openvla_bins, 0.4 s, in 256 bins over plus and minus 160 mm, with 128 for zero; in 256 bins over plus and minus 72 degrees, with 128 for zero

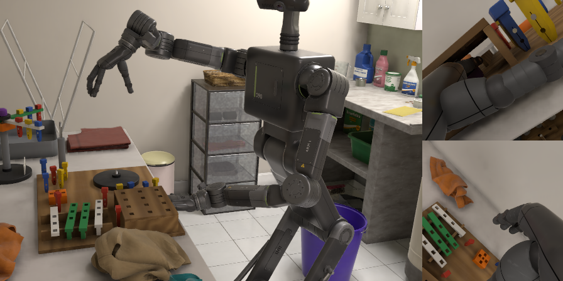R -300 -150 1507, -3 95 30, -86 13 -50, 96, tips 15 -12 123, 21 106 124, 4 106 125, -13 107 122, -28 104 102. L -180 271 1653, -63 77 8, 73 56 39, 96, tips 123 -19 42, 26 -137 105, 5 -146 109, -16 -135 107, -38 -123 85. Base. Camera 1542, 4 -95 -30

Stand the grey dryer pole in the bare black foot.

128 128 128 128 128 128 255 128 128 128 128 128 128 128 128 128 128 128 128 128 128 128 144 128 133 129 128 128 254 128 128 128 129 127 127 127 124 125 128 128 127 128 128 128 128 128 128
